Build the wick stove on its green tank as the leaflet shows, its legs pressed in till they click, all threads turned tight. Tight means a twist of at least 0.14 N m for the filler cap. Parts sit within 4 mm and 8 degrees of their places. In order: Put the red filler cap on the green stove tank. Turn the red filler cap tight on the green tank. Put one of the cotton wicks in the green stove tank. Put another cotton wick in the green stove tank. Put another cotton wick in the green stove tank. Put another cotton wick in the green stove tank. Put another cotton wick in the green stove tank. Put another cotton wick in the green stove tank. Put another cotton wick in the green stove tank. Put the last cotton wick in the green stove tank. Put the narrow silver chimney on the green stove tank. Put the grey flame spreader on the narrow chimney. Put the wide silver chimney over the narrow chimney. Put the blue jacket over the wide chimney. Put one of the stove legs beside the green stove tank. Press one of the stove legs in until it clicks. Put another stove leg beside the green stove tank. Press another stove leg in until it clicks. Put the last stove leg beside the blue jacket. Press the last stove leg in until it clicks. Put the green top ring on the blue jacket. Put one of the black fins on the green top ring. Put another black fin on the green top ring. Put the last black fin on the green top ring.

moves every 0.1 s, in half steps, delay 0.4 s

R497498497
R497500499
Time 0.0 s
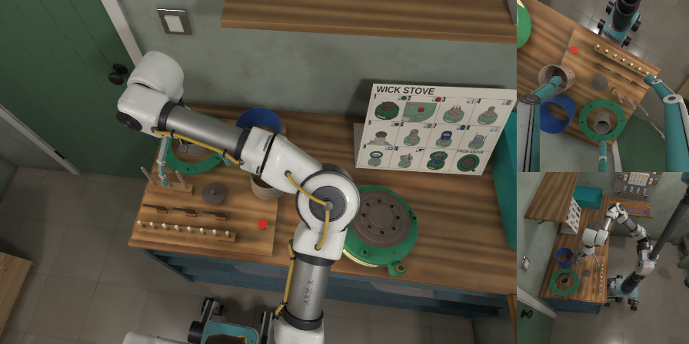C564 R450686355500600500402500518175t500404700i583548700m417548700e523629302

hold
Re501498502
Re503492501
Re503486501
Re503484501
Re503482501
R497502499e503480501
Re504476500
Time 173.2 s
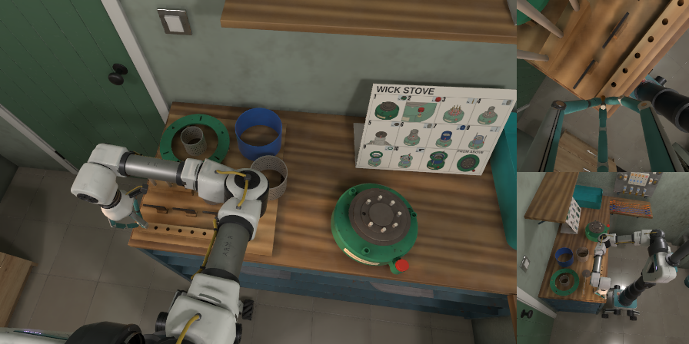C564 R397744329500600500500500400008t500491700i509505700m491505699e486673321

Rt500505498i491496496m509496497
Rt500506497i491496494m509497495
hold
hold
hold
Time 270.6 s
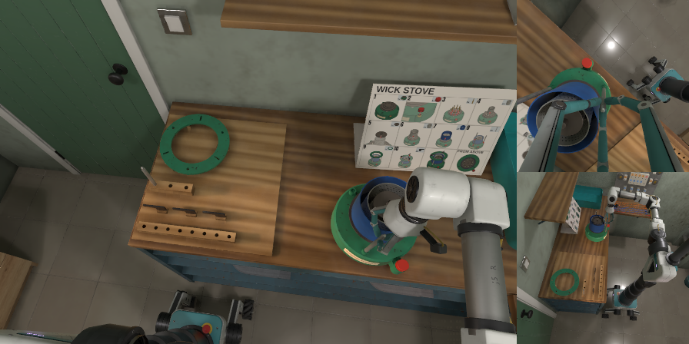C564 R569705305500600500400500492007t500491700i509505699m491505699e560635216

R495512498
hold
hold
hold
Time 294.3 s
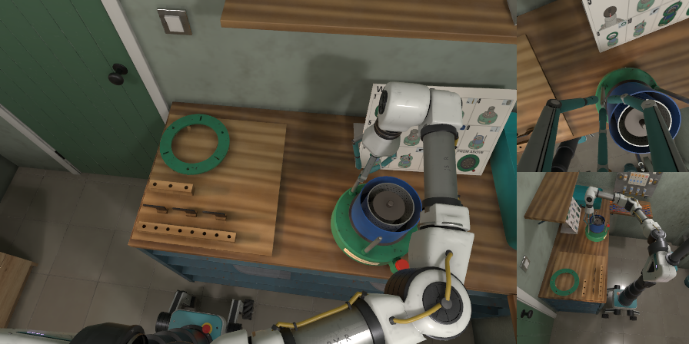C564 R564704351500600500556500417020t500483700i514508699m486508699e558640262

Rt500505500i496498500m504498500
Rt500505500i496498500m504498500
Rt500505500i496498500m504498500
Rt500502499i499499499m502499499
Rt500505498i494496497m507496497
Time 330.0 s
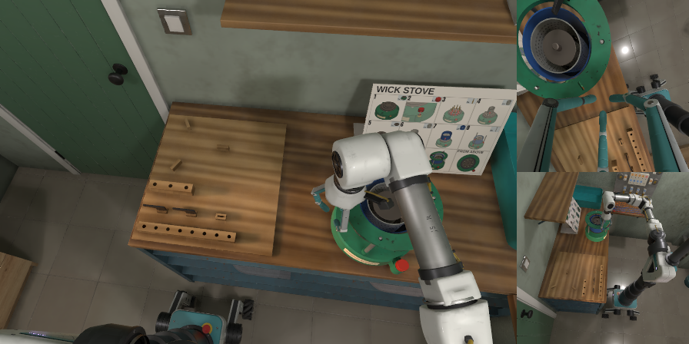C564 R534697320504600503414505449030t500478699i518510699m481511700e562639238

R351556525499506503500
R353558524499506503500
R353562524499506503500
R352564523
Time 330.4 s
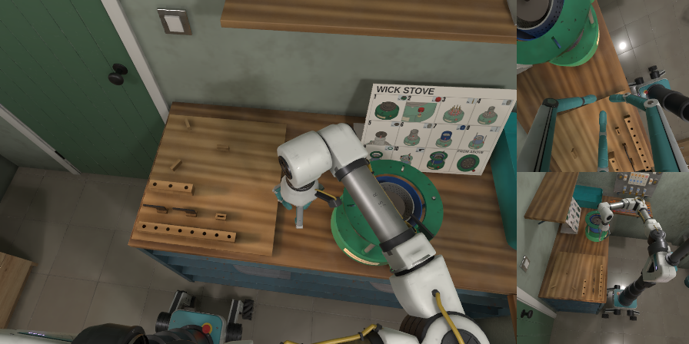C564 R512705324503600502413504451030t500478699i518510699m481511700e560641253

R352564523499506503500
R354566522
R355566524501506502500
R356568521501506502500e415544604
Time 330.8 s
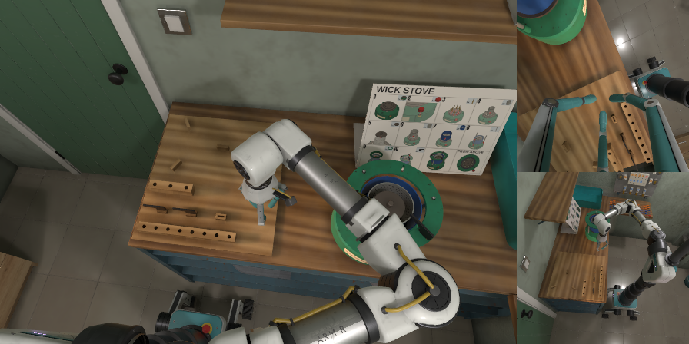C564 R490714329502600501411503454030t500478699i518510699m481511700e554646273

R355568524501506502500
R357570523499506503500
R360568521499506503500
R368562522501506502500
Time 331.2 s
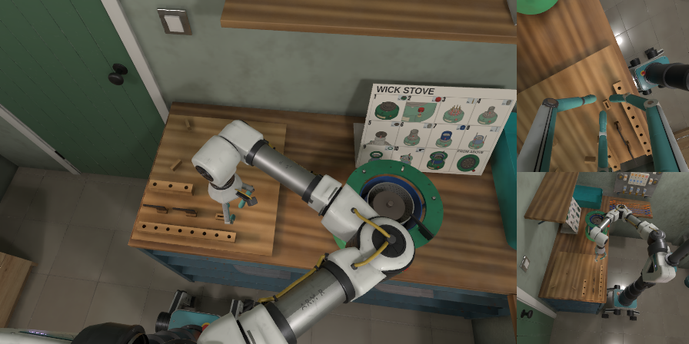C564 R468725333502600500410502457030t500478699i518510699m481511700e542653291

R387552518501504502500
R412538513501504502500
R444524508
R469512503
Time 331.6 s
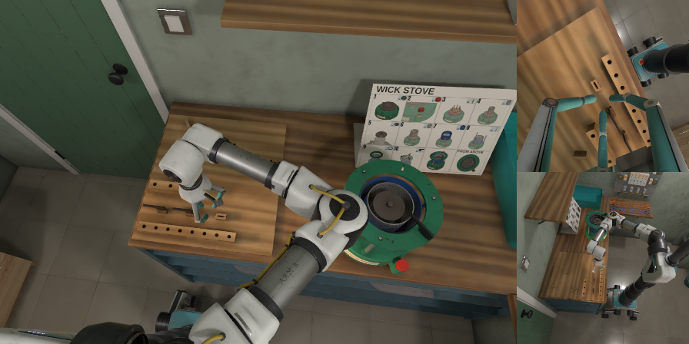C564 R447735337501600499409501460030t500478699i518510699m481511700e526661306

R485504500
hold
hold
hold
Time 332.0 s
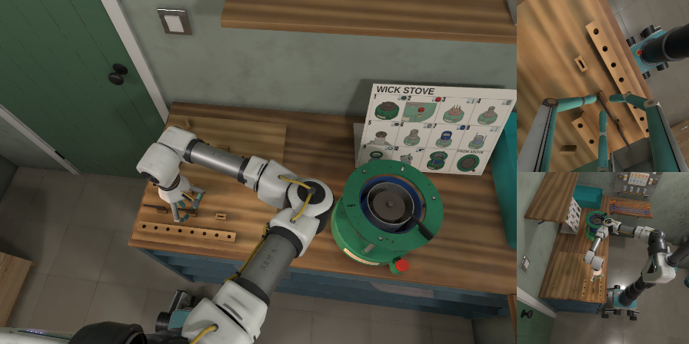C564 R434742340501600499408500461030t500478699i518510699m481511700e517665311

hold
R498510505t500505500i496498500m505497500
R499520513
R499530513t500505500i496498500m505497500
R500532509t500505500i496498500m505497500
R499530503i496498500m505497500
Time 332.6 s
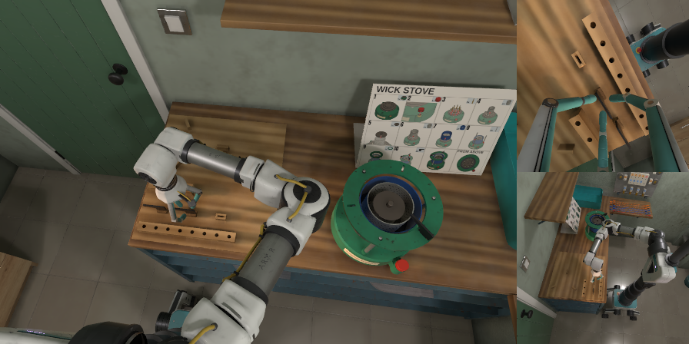C564 R433742340500600500408500462028t500480699i518510699m482510700e517665311

R499526498t500505500i496498500m505497500
Rt500505500i496498500m505497500
R497510499i496498500m505497500
R497502499t500505500i496497500m505497500
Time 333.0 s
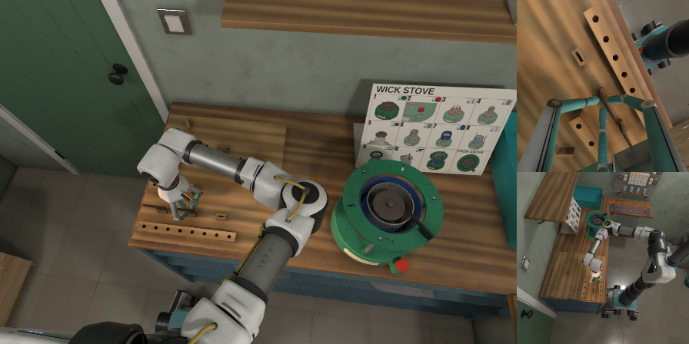C564 R433747342500600499408500462014t500487699i512507699m489506700e516667311

Rt500505500i500500499m501500500
Rt500501500i500500499m500501499
Rt500503498i493496497m507497497
Rt500506497i486492495m512493495
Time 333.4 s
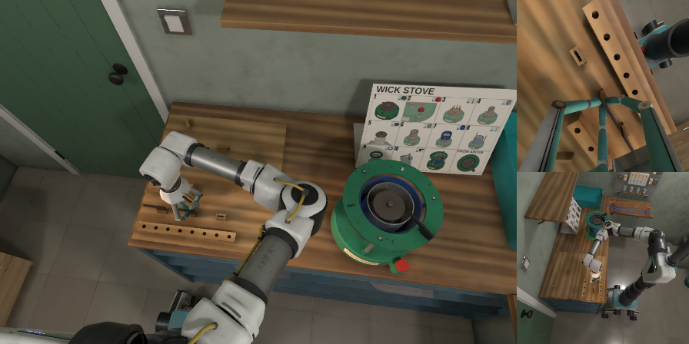C564 R433749342500600500408500462005t500492700i510506700m494503700e516668311

Rt500510496i483490494m516491494
Rm515493494
Rm514494494
R497494499i485492494m514495494
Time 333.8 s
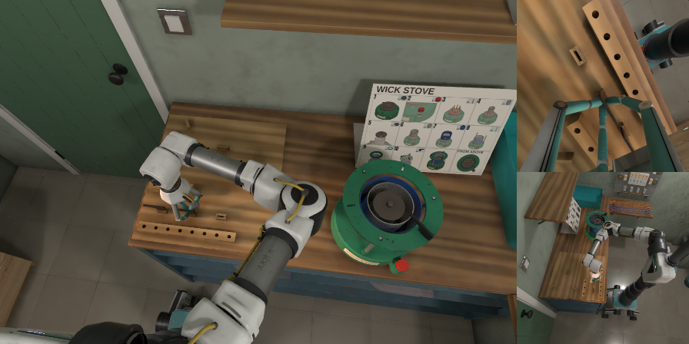C564 R433750342500600500408500462002t500493699i509505699m495502699e516668311

R497476499
R499450498500498500500
R506420499500492500500i486491494
R517396499500484500500e527442501
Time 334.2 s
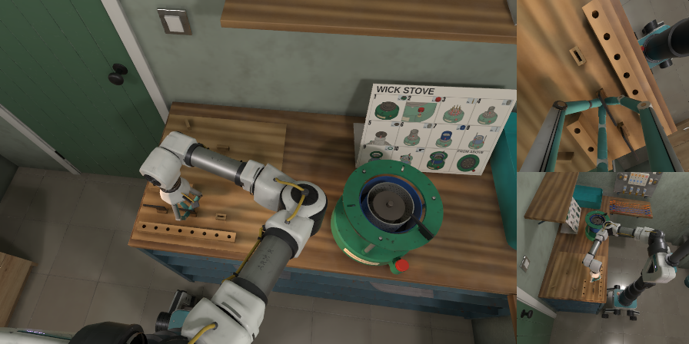C564 R433750342500600500408500462001t500494699i509505699m496501699e516668311

R538384502500476500500m515495494
R562380505500472500500
R586388505500470500500
R606398507500470500500m515496494
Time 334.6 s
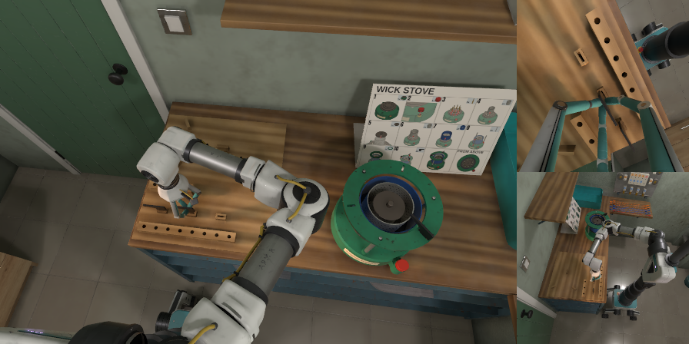C564 R434740342500600500409500459001t500494699i509505699m496501699e517664311

R620410508500470500500
R628420511499468498500
R632428511499468498500i485492494m514493494
R637434511499468498500
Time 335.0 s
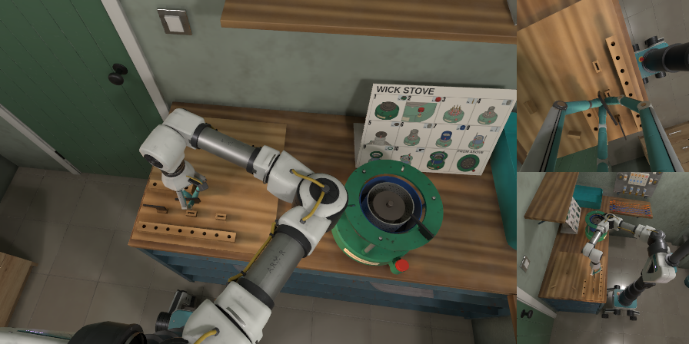C564 R445723343500600500416500446001t500494699i509505699m496502699e527654307

R638440510500470500500
R641444511500470500500
R641446511500468500500
R642448513499468498500e553472419
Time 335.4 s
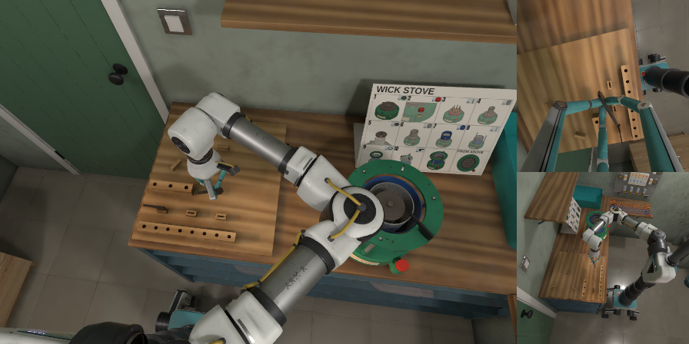C564 R465712345500600500426500432001t500494699i509505700m496501699e539647296

R642450513501468497500e545472425
R642450513501468497500e541472426
R644452512501468497500
R644452512500468500500
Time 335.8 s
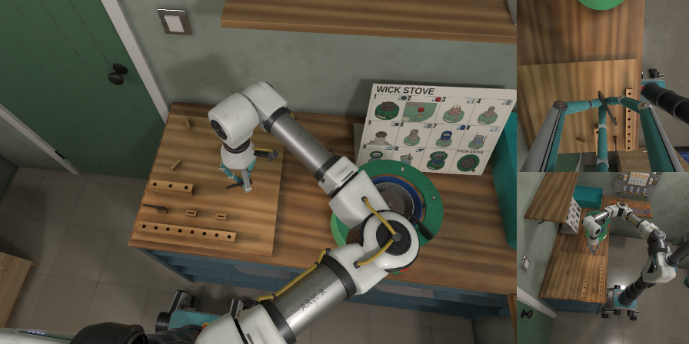C564 R487704346499600500438499421001t500494699i509505700m496501699e548643283

R644454512500468500500
R644454512500468500500
R643458510499468498500
R644460512501468497500
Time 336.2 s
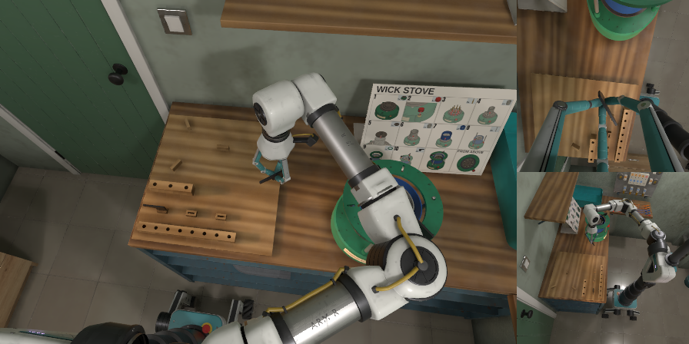C564 R509697348500600500452500412001t500494699i509505700m496501699e554639273

R645464511501470497500
R648468512502470499500
R649476510502468499500
R649482510502468499500
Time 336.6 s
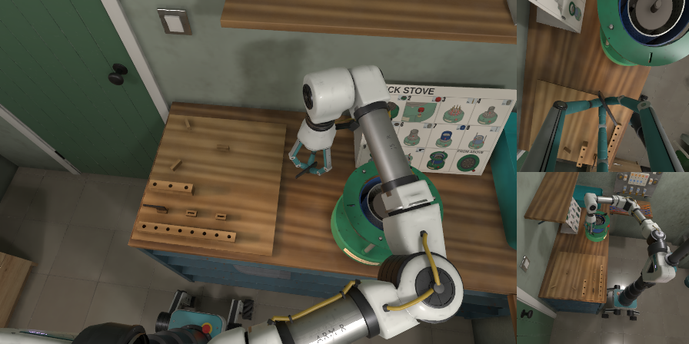C564 R529692350499600499465499406001t500494699i509505700m496501699e556638268

R649490510501468497500
R647496510501468497500
R643504510501470497500e488484527
R633510508501470497500
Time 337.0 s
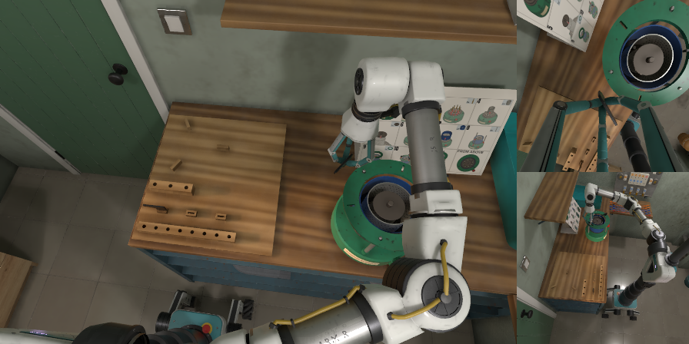C564 R555688352499600500483500401001t500494699i509505700m496501699e557636265

R613512506501476497500
R587512503501480497500
R554514502
R528516498
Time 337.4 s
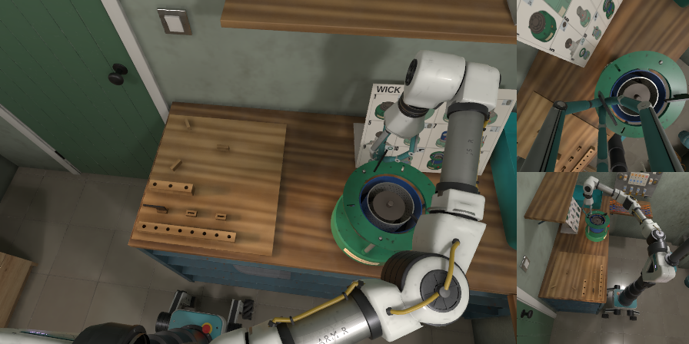C564 R577688354499600500499500400001t500494699i509505700m496501699e555634269

R510516498
R501512497
hold
hold
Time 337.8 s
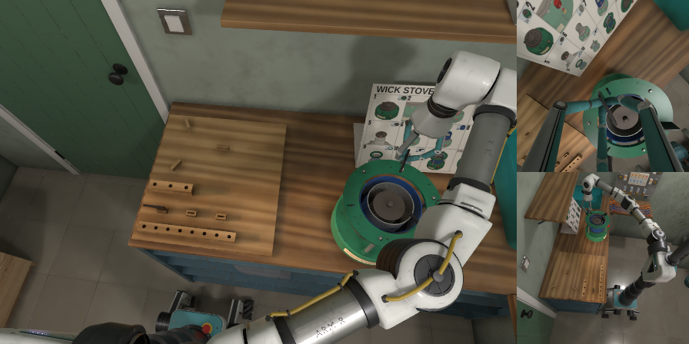C564 R589691354499600500507500400001t500494699i509505700m496501699e554633272

hold
hold
hold
Ri486491494
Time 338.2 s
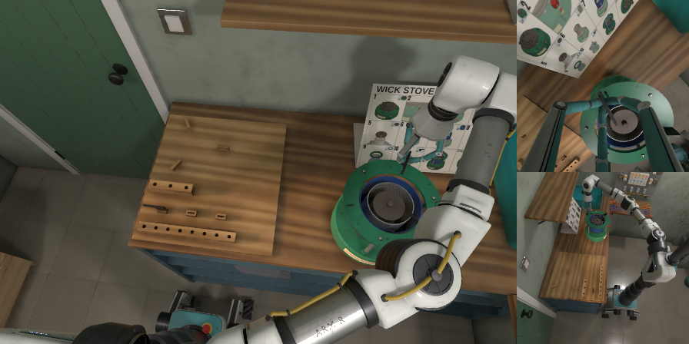C564 R589693355500600500508500400001t500494699i509505700m496501699e554634272

hold
R494496496
hold
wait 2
R500500489495498502500
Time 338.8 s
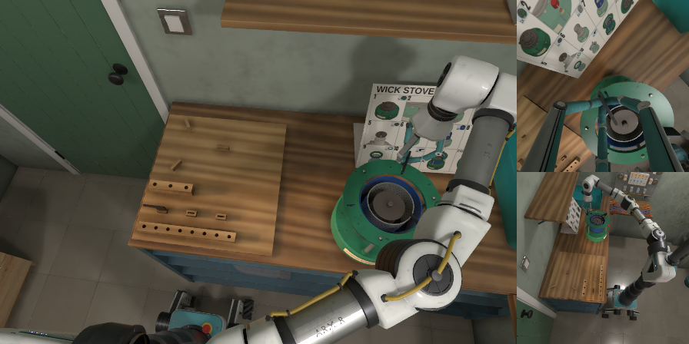C564 R589693355500600500508500400001t500494699i509505699m496501699e554634272

R503504483491496504500
R505510482491494504500
R505514487493496503500
R501516488
R499518492
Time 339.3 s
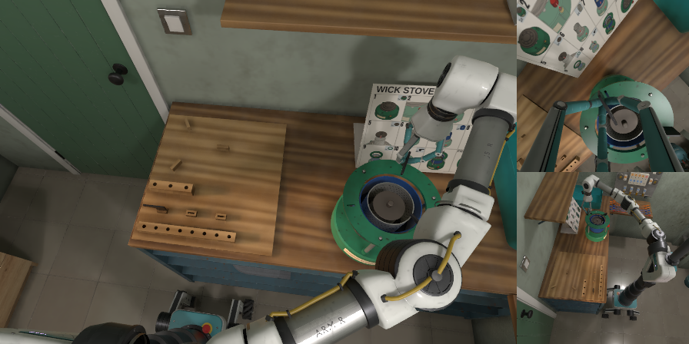C564 R589693353499600498508498400001t500494699i509505699m496501699e554634273

R496520495
R497522497
R497516497
hold
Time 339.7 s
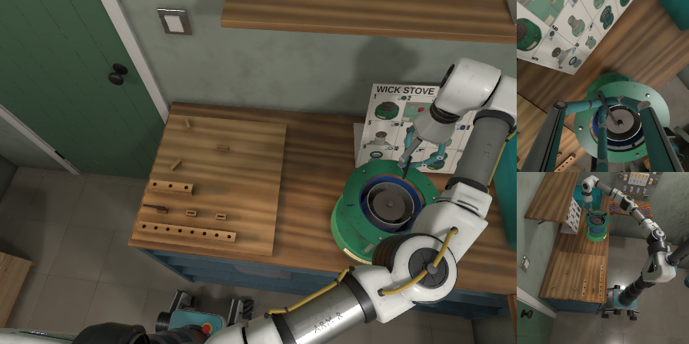C564 R590696352497600495510495401001t500494699i509505699m496501699e553635274

hold
hold
hold
R497498497t500505498i492496497m507496497
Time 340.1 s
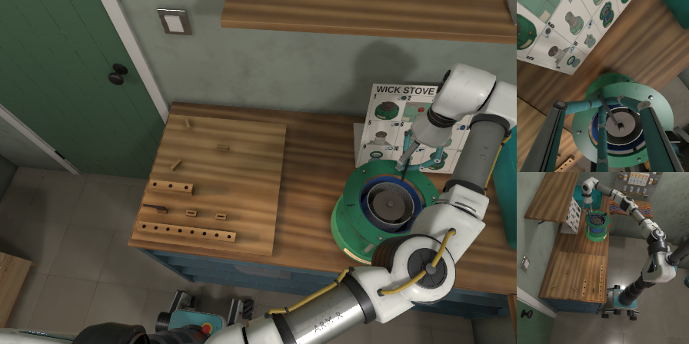C564 R590699352497600495510495401001t500494699i509505699m496501699e553636274

Rt500499500i500500501m500500501
Ri501500500m499501500
Rt500499500i501501500m499501500
Rt500498500i501501499m498501499
Rt500497500i502501500m498501500
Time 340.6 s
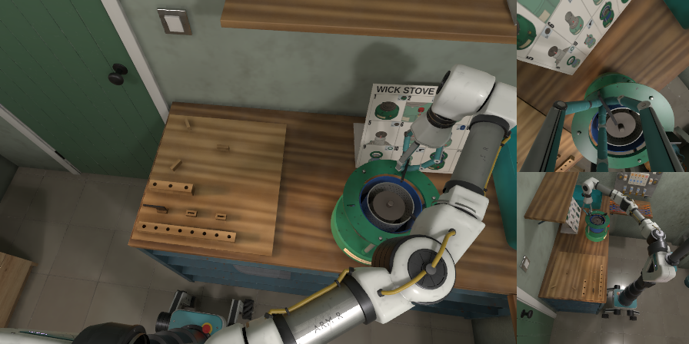C564 R590699352497600495510495401002t500493699i509505700m495501699e553636274

Rt500491500i507504500m490506500
Rt500489500i509505500m488508500
Ri506503500m491507500
Ri502501500
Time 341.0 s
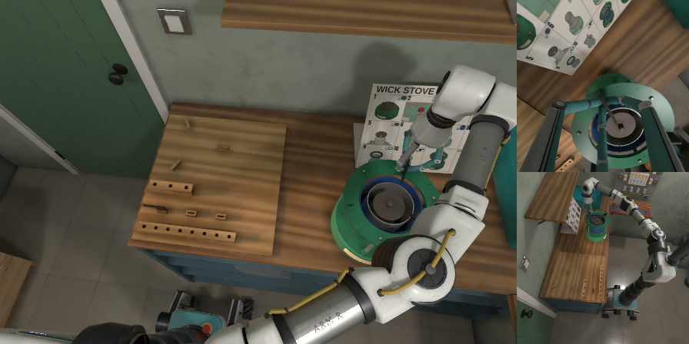C564 R590699352497600495510495401007t500491699i511506700m493502699e553636274

Rt500498501
hold
R497484497t500499500
R497464497
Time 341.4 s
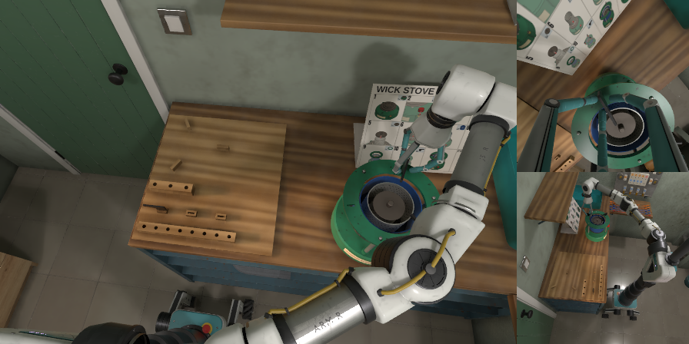C564 R590699352497600495510495401029t500480699i519511700m482510700e553636274

R490448498
R480442496500504500500
R460448494500510500500
R436458494502514499500
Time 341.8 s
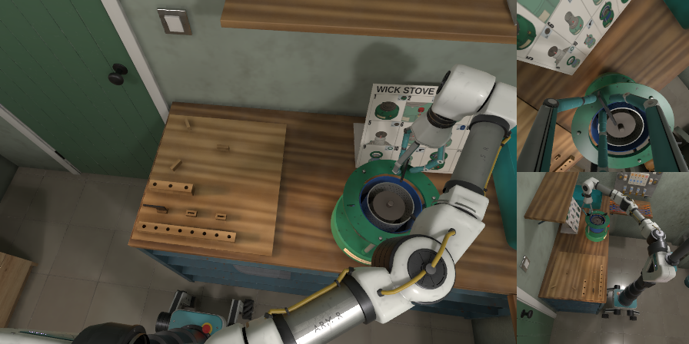C564 R590698352497600495510495401030t500478699i519511700m482510700e553636274

R405472493502520499500
R378488491502524499500
R357502490500526500500
R348514489500528500500
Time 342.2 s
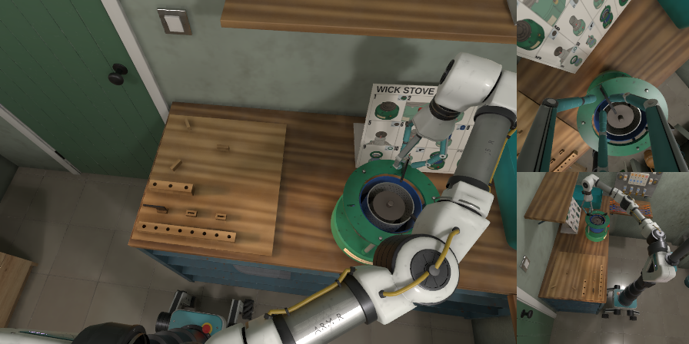C564 R586690352497600495506496400030t500478699i519511700m482510700e554633273

R346524488500530500500
R346532488500530500500
R347540486501530502500
R348544485501530502500
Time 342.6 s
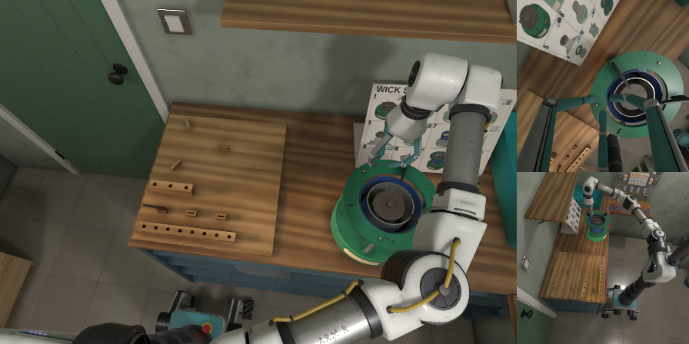C564 R567690351498600497494496400030t500478699i519511700m482510700e556636267

R350550484501530502500
R353552485501530502500e496518511
R353554485500530500500e493514519
R353554485500530500500
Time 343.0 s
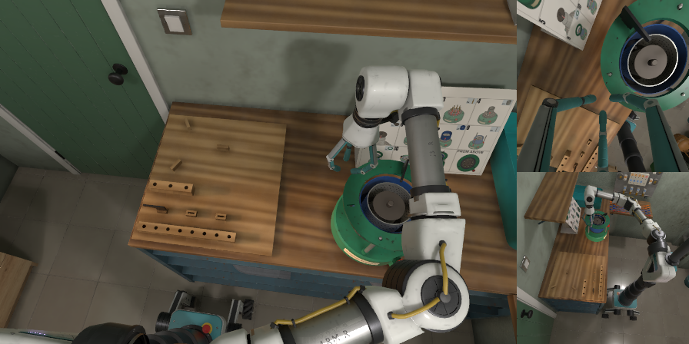C564 R545696350498600497478497402030t500478699i519511700m482510700e557639265

R353554485500530500500
R351554486501530502500
R353552485501530502500
R351550486501530502500
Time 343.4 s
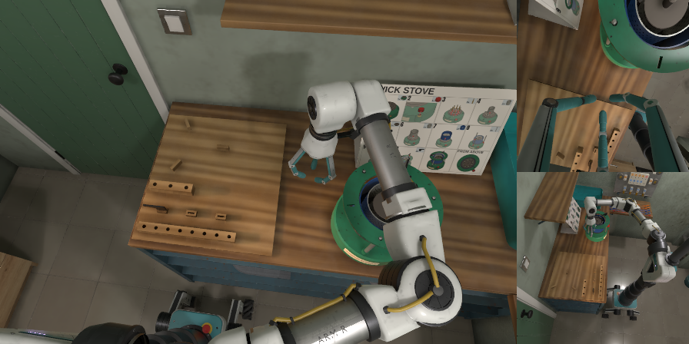C564 R523704349498600498463498407030t500478699i519511700m482510700e556641268

R351550486500530500500
R350548489500530500500
R351548486500530500500
R351546486502530499500
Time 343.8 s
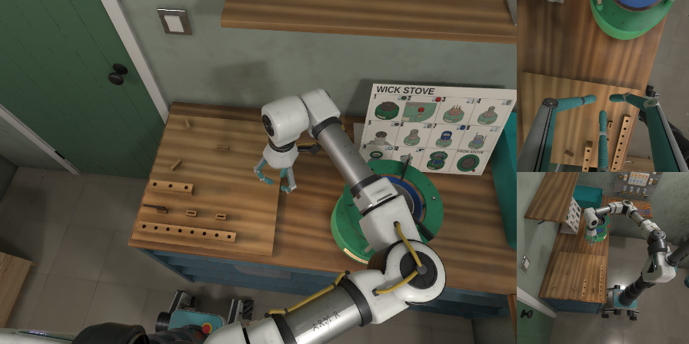C564 R501712347498600499449498414030t500478699i519511700m482510700e552645276

R351546486502530499500e437528579
R349546487502530499500
R350544489500528500500
R349544487500528500500
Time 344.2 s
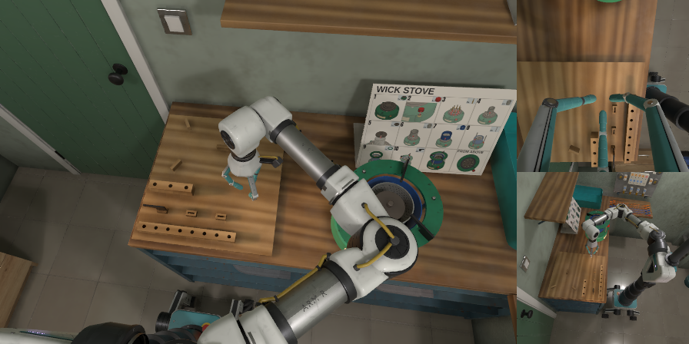C564 R479720346498600499436498423030t500478699i519511700m482510700e545650287

R350544489500530500500
R349544487502530499500
R350544489502530499500
R349544487502530499500
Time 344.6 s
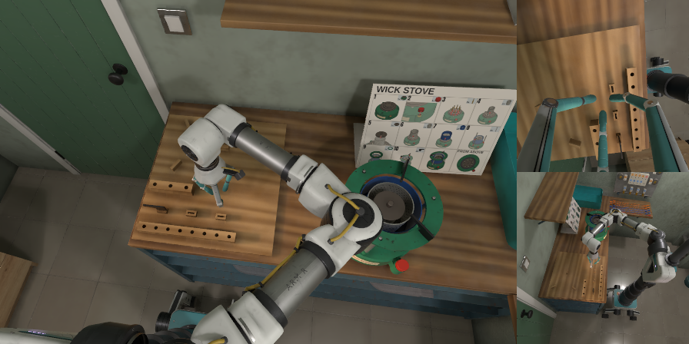C564 R459726345499600500427499432030t500478699i519511700m482510700e537653298

R352544488500530500500
R357540490500528500500
R374536489500524500500
R397528491502520499500
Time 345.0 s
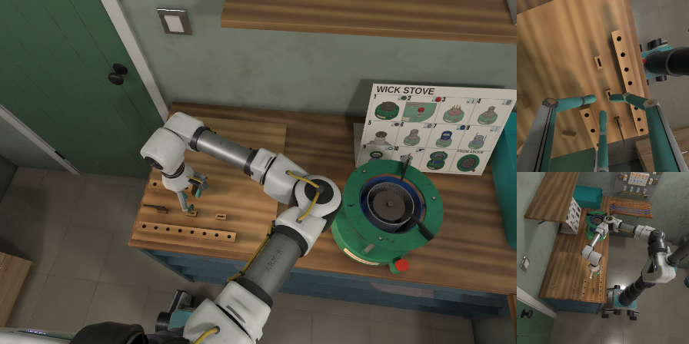C564 R434734344500600500416500446030t500478699i519511700m482510700e517661313

R429518493502514499500
R455510494
R476506495
hold
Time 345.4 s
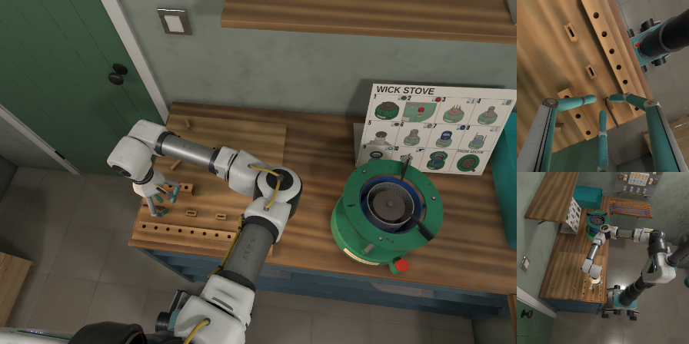C564 R414740343500600499409500458030t500478699i519511700m482510700e499667320

hold
hold
hold
hold
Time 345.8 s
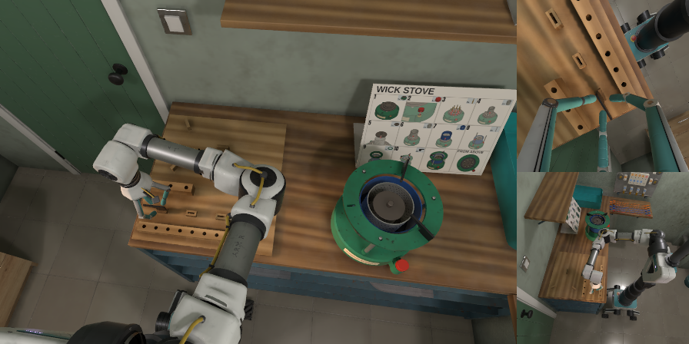C564 R409742343500600500408500461030t500478699i519511700m482510700e494668321

hold
hold
R500498500
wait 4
R497510508t500504500i495497500m505497500
R498520516
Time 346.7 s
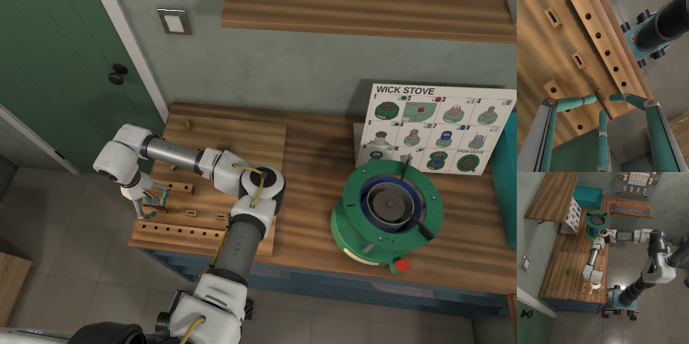C564 R409742343500600500408500461030t500478699i519511700m482510700e495668321

R498530516t500504500i495497500
R499532512t500504500i495497500m505497500
R497530503t500504500i495497500
R497526499t500504500i495497500m505497500
R497518499t500504501i495497500m505497500
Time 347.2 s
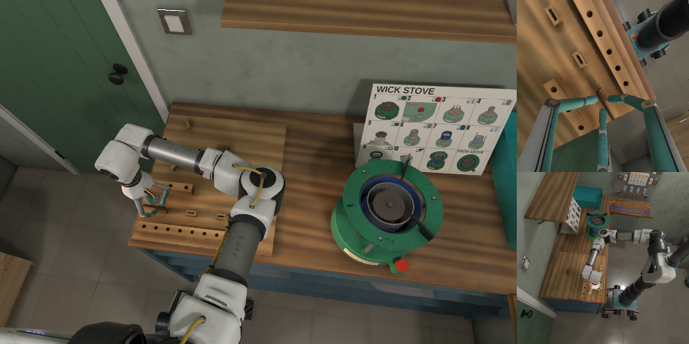C564 R409745345500600500408500461020t500482699i514508700m487508700e494669321

Rt500504501i494497500m505497500
R499504498t500505500i499500499m505498500
Rt500503500m506498500
Rt500505498i491495496m507498497
